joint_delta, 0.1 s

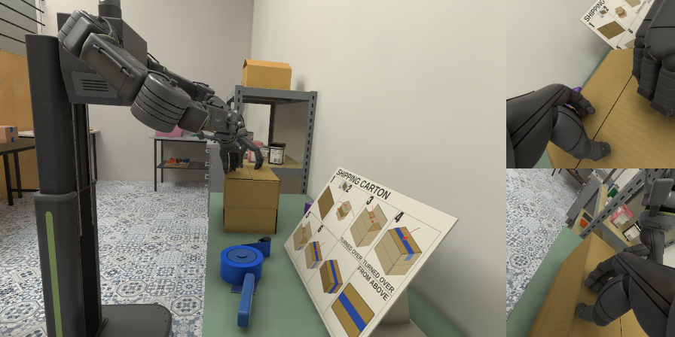R joints 54 39 -80 108 63 -47 -10, 429 -21 965, 5 2 -100, 24 97 3, 25, tips 12 20 103, 18 58 105, 3 59 105, -11 61 102, -23 62 92. L joints 72 39 -100 102 40 -44 60, 518 66 966, -3 -8 -100, -90 44 -1, 49, tips 13 -9 105, 17 -68 106, 4 -73 105, -11 -71 102, -23 -73 92. Torso joints 863. Base. Camera 401 -973 1165, 12 97 -20, 99 -11 6

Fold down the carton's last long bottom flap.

R494499498490503511491498t501502501i500500501m500500500r500500500 L496498496488505507495501t500501500i500498500m499505502r500500500l500500500 T499 B500500500
